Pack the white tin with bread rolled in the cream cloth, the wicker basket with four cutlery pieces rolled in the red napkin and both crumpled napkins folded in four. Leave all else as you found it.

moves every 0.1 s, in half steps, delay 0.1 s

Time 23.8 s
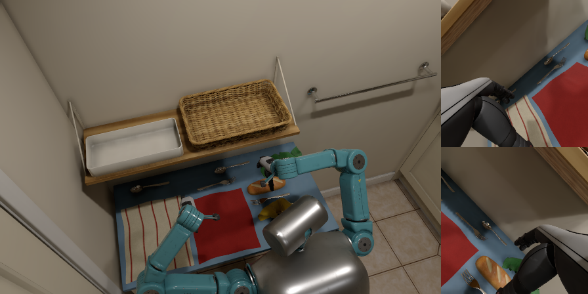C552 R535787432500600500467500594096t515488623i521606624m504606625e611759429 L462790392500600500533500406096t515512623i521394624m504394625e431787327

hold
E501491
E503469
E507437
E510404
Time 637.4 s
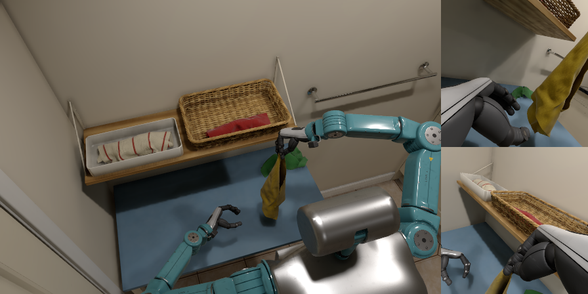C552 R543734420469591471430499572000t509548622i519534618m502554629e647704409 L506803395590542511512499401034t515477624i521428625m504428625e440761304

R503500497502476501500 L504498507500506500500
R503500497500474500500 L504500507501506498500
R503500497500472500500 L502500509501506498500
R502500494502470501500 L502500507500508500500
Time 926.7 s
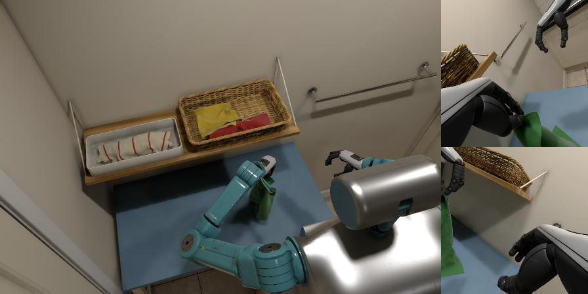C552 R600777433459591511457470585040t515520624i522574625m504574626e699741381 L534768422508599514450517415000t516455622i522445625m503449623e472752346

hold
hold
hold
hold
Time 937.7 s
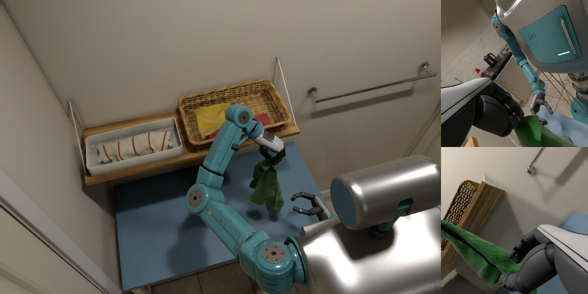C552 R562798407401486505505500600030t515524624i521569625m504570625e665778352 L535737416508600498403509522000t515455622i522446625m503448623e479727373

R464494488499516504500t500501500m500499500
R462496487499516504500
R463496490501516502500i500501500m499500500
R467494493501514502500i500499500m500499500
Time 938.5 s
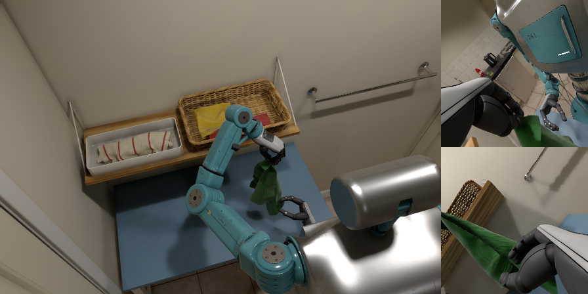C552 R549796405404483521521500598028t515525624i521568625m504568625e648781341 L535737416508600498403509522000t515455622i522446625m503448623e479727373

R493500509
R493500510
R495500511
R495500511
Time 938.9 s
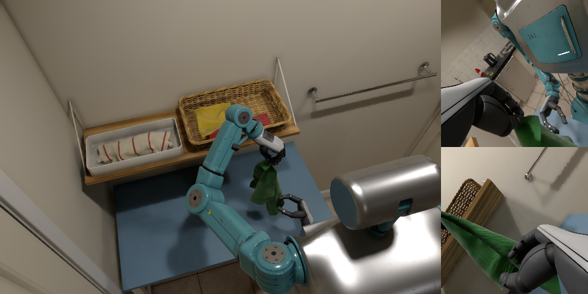C552 R548796407404483521521500598028t515526624i521568625m504568625e647782343 L535737416508600498403509522000t515455622i522446625m503448623e479727373

R494500513
R494500513
R494500513
R495500511
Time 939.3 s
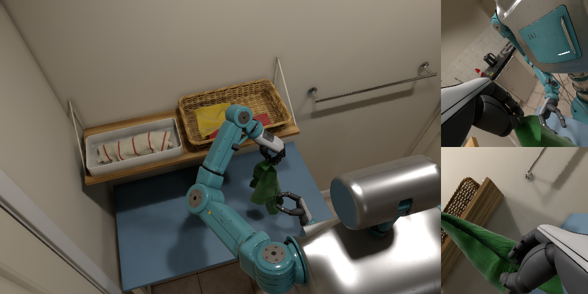C552 R547796409404483521521500598028t515525624i521568625m504568625e645782345 L535737416508600498403509522000t515455622i522446625m503448623e479727373

R495500511
R494500513
R494500513
R497500512
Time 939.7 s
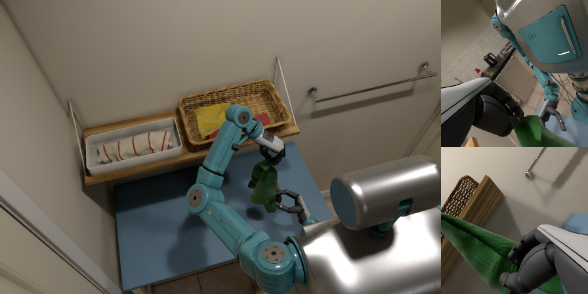C552 R546796412404483521521500598028t515525624i521568625m504568625e644782346 L535737416508600498403509522000t515455622i522446625m503448623e479727373

R497500510
R498500508
hold
hold
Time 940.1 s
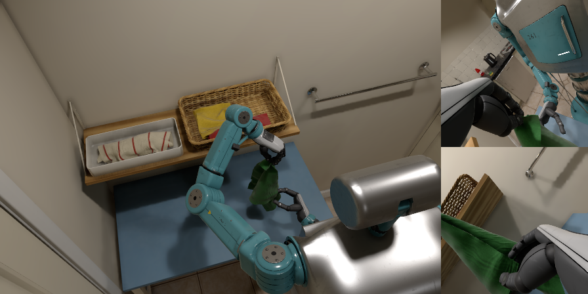C552 R545796414404483521521500598028t515525624i521568625m504568625e643782348 L535737416508600498403509522000t515455622i522446625m503448623e479727373

hold
hold
hold
hold
hold
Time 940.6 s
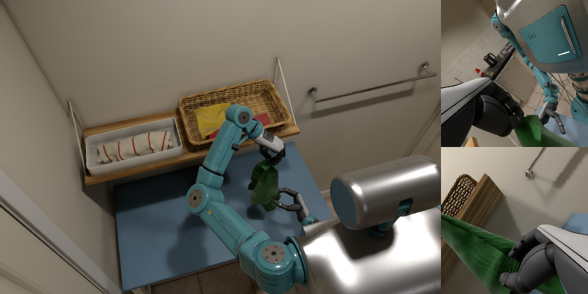C552 R545796414404483521521500598028t515525624i521568625m504568625e643782348 L535737416508600498403509522000t515455622i522446625m503448623e479727373

hold
hold
hold
hold
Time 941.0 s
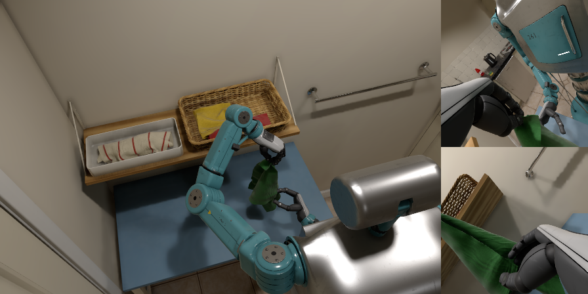C552 R545796414404483521521500598028t515526624i521568625m504568625e643782348 L535737416508600498403509522000t515455622i522446625m503448623e479727373

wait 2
R496502499501496502500
R494504500503492505500
R491504502502492507500
R493504502500492506500
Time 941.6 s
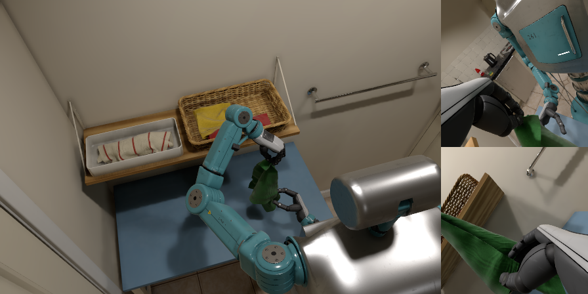C552 R545797413403481518518499598028t515525624i521568625m504568625e643782352 L535737416508600498403509522000t515455622i522446625m503448623e479727373

R494502500501492504500
R496502499501494502500i500501500
R498502501501496502500i500500501
R500502500499496502500t500502500i500498500m500498500
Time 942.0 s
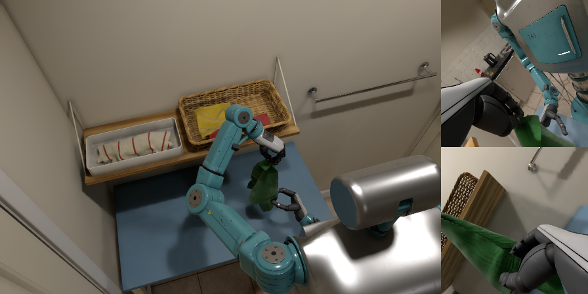C552 R543797413403477513513499599028t515526624i521568625m504568625e643782355 L535737416508600498403509522000t515455622i522446625m503448623e479727373

R500500500499496502500t500504499
R500500500499496502500t500501500i500497500
R499500502501496502500t500503500i500498500
Rt501511497i500492498m500496499
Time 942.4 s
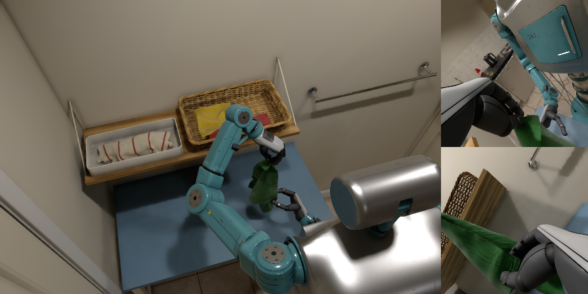C552 R543797413403476510511500599023t516528624i521566625m504566625e644781357 L535737416508600498403509522000t515455622i522446625m503448623e479727373

R498500499499498502500t500503500i500496500m500495500
R498500499499498502500t500501500i500499500m500499500
R500500500499498502500t500510497i500493498m500497499
Rt499500501i500497500m500496500
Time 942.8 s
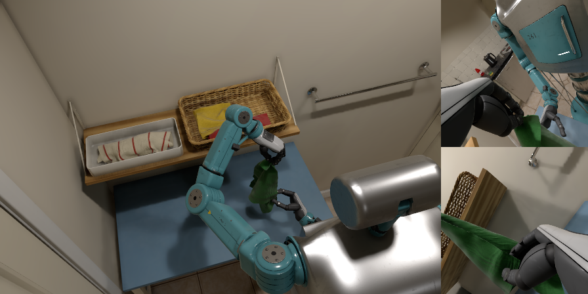C552 R543797413404474509509500600014t516533623i521561625m504563625e644781358 L535737416508600498403509522000t515455622i522446625m503448623e479727373

Rt499499502
R500500500500498500500t499497502i500500501m500497501
Rt500503501i500497501m500496501
Rt500505500m500495500
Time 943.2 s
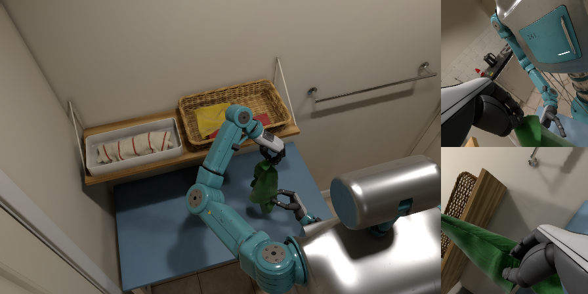C552 R543797413404474508508500600008t515535624i521558625m504558625e644781359 L535737416508600498403509522000t515455622i522446625m503448623e479727373

Rt500505500i500495500m500495500
Rt500505500i500494500m500494500
Rt500505500i500494500m500495500
Rt500506500i500493499m500494500
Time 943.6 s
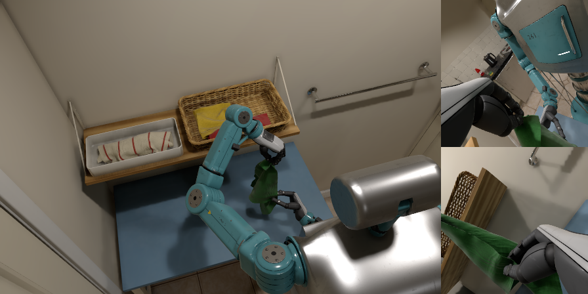C552 R543797413404474507508500600000t515539625i521553626m504552626e644781359 L535737416508600498403509522000t515455622i522446625m503448623e479727373

Rt500507499
Rt501513495i499490496m500495497
Rt503529488i498481492m501490494
Rt505541478i496474486m501486491
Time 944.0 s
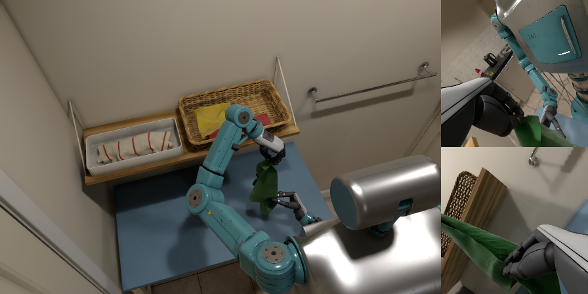C552 R543797413404474508508500600000t515539626i521550625m504549626e644781359 L535737416508600498403509522000t515455622i522446625m503448623e479727373

Rt506542477i497474486
Rt506541477
hold
hold
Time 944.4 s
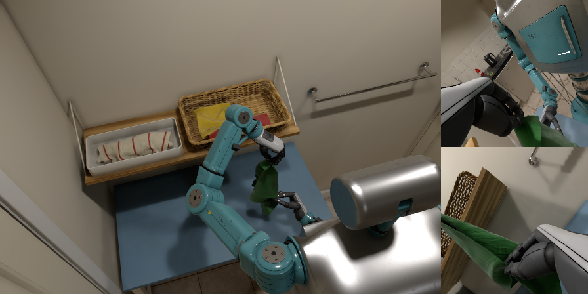C552 R543797413404474507508500600000t514542625i521548625m505548625e644781359 L535737416508600498403509522000t515455622i522446625m503448623e479727373

hold
hold
hold
R513492506500496494500 L498500499501496498500
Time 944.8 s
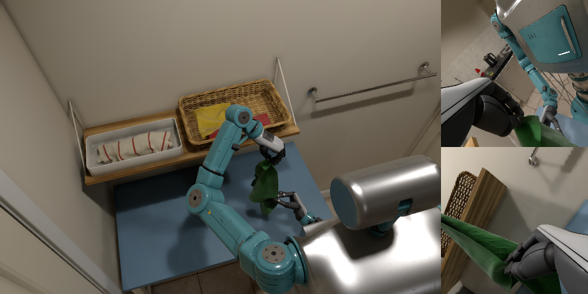C552 R543797413404474508508500600000t514542625i521548625m505548625e644781359 L535737416508600498403509522000t515455622i522446625m503448623e479727373

R526484511499492487500 L495500496501492498500
R535478516500488484500 L493500496499490498500
R535476516501488482500 L493502496499490498500
R535474516500488479500 L492502498499488498500
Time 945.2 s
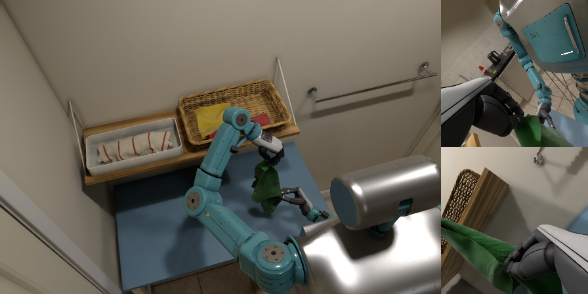C552 R549794416401485500501499600000t514542625i521548625m505548625e655779361 L534737415510599498402510515000t515455622i522446625m503448623e477728371

R536474514500486479500 L490502497501488498500
R537470516500486477500 L491504495501488496500
R538468519503488476500 L490506497499488496500
R539464517503488474500 L488506497499486496500
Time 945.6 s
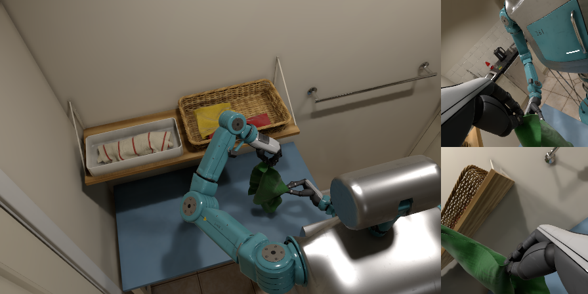C552 R557788419400502491491500600000t514543625i521548625m505548625e667776362 L532738414513599499401513506000t515455622i522446625m503448623e474730367

R537462516504488472500 L489506495499484496500
R536460514504490472500 L489506495502484494500
R534458513506492471500 L488506497502484494500
R530458512509496469500 L487510496500484494500
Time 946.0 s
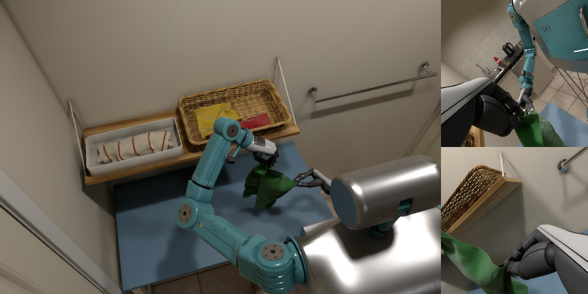C552 R566779422405526484483499599000t514543625i522549625m505548625e673773362 L530739414517599501402517493000t515455622i522446625m503449623e471732362

R527456514509498469500 L489512495500486494500
R525454513509498469500 L489516495502484492500
R525454513511496468500 L489520495502484492500
R524458511511496468500 L488522497502486492500
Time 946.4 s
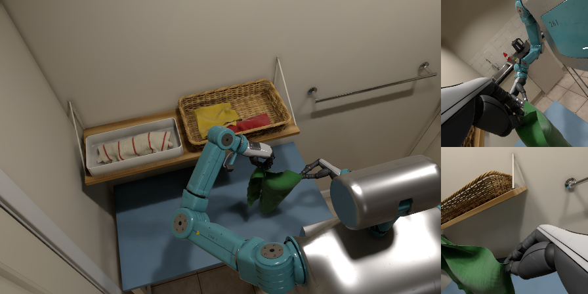C552 R571772424412545485481497598000t514544624i522550626m505547625e674772366 L528742413521598504404522484000t515455622i522446625m503449623e467736355

R522456510509496469500t506537479 L490524497502486492500
R516458509508498471500 L491526495502488492500
R512460508509498474500 L491528495500488492500
R510462507509496475500 L491528495502488494500
